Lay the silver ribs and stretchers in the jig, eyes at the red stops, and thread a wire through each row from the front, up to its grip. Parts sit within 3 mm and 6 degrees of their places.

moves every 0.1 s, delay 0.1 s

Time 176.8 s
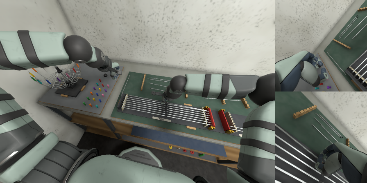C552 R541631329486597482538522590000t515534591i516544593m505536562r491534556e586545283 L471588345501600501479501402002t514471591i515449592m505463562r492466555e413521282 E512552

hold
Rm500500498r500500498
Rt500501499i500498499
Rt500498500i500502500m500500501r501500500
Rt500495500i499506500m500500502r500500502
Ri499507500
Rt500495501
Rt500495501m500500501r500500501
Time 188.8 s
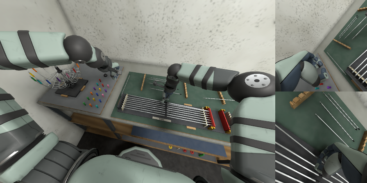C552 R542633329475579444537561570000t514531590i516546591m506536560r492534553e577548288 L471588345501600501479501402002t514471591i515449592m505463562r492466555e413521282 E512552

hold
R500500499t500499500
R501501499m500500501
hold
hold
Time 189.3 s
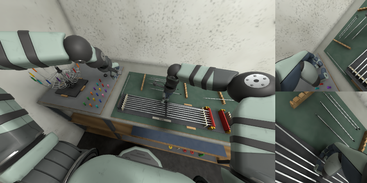C552 R542633329475579444537561570003t514528590i515550592m505536562r492534555e577549288 L471588345501600501479501402002t514471591i515449592m505463562r492466555e413521282 E512552

Rt500502500i500498500
Rt500505500i500495500
hold
Rt500504500i500495500
Rt500501500i501495499
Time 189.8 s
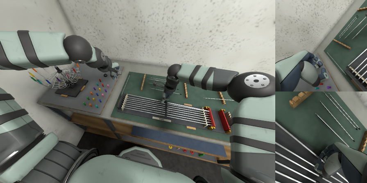C552 R542633329475579444537561570000t514531590i515547592m505536563r492534555e577549288 L471588345501600501479501402002t514471591i515449592m505463562r492466555e413521282 E512552

Ri500498499m500500499r500500499
Rm500500498r500500498
Rt501503498i500499499
Rm500500498r500500498
Rm500500498
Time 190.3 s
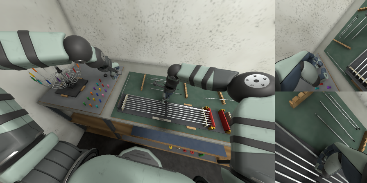C552 R542633329475579444537561570000t514532591i516545591m505536561r492534554e577549288 L471588345501600501479501402002t514471591i515449592m505463562r492466555e413521282 E512552

hold
Rt500501500
Ri500499500m500500501
Rt500499500i500501500
hold
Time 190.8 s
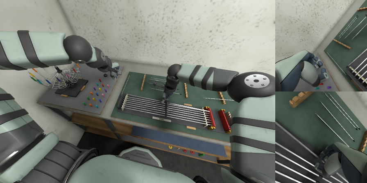C552 R542633329475579444537561570000t515532590i516545592m505536559r492534553e577549288 L471588345501600501479501402002t514471591i515449592m505463562r492466555e413521282 E512552

Rt500499500i500501500
Rt500498500i500502500
Rt500497500i499503500
Rr500500501
Rt500499500i499503500m500500501r500500502
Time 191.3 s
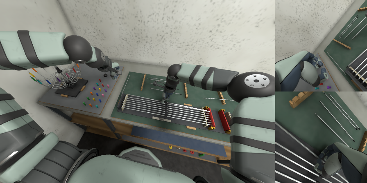C552 R542633329475579444537561570000t514530590i516547592m505536560r492534553e577549288 L471588345501600501479501402002t514471591i515449592m505463562r492466555e413521282 E512552

Ri500502500
R500499499m500500502r500500502
R500497499
R500495499
hold
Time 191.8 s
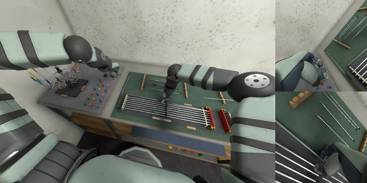C552 R542633329475579444537561570002t514529590i515550592m505536562r492534555e577548288 L471588345501600501479501402002t514471591i515449592m505463562r492466555e413521282 E512552

hold
Rt500502500i500498500
Rt500505500i500495500
hold
Ri501495500
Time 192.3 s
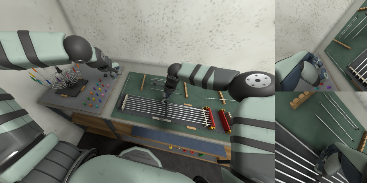C552 R542632329475579444537561570001t515530590i515550592m505536562r492534555e577548288 L471588345501600501479501402002t514471591i515449592m505463562r492466555e413521282 E512552

Rt500503500i500499500
Rt500499500
Rt500500499i500498499m500500499r500500499
Rm500500498r500500498
Rt500501499
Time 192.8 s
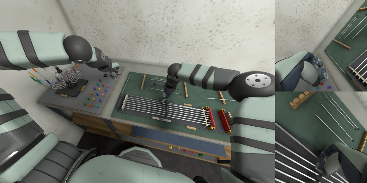C552 R542632329475579444537561570000t514533590i516546592m505536562r492534555e577548288 L471588345501600501479501402002t514471591i515449592m505463562r492466555e413521282 E512552

Rm500500498r500500498
Rm500500498
hold
R501496499r500500499
R501492499
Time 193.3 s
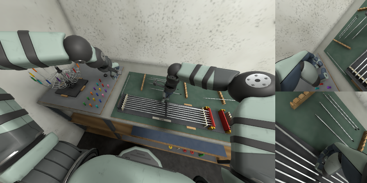C552 R542632329475579444537561570000t514532590i516545592m505536559r492534553e577548288 L471588345501600501479501402002t514471591i515449592m505463562r492466555e413521282 E512552

R500489500
R500487500
R501484499
R501484499499500500500
R501490499496500501500e491494500
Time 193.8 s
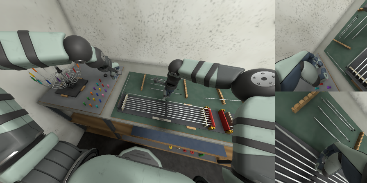C552 R542627329475579444537561570000t514532590i516545592m505536559r492534552e577545286 L471588345501600501479501402002t514471591i515449592m505463562r492466555e413521282 E512552

R501496499493500502500e488499503
R500498499491499504500e486503506
R500500499489499504500
R501501499488499504500
R501501498488499505500e475507508
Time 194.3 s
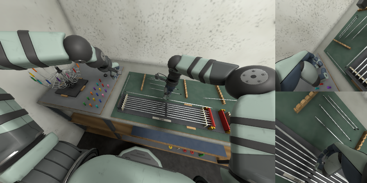C552 R541623329472570434533572561000t514532590i516545592m505536559r492534552e570544288 L471588345501600501479501402002t514471591i515449592m505463562r492466555e413521282 E512552

R501500497488499505500
R501499497488499504500
R500501498488499504500
R500501499489499504500
R500500498491500503500
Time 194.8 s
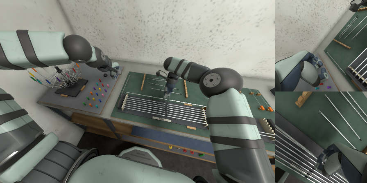C552 R541622328468550420525586544000t514532590i516545592m505536559r492534552e556550293 L471588345501600501479501402002t514471591i515449592m505463562r492466555e413521282 E512552

R501499497492500503500
R501499497495500502500
R500500497497500501500
hold
hold
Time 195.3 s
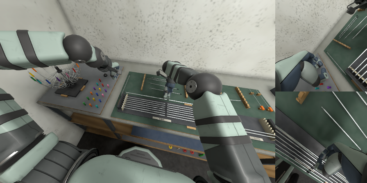C552 R541622328467538414521592533000t514532590i516545592m505536559r492534552e550555294 L471588345501600501479501402002t514471591i515449592m505463562r492466555e413521282 E512552

R501499499
hold
hold
R500502498
R500505498499500501500
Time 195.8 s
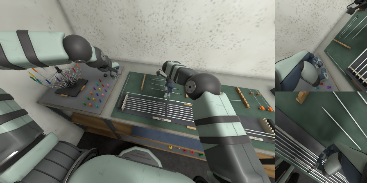C552 R541622328467538414521592533000t514532590i516545592m505536559r492534552e550555294 L471588345501600501479501402002t514471591i515449592m505463562r492466555e413521282 E512552

R500508499498499501500
R500510499
R500508498
R501505498
R501505498
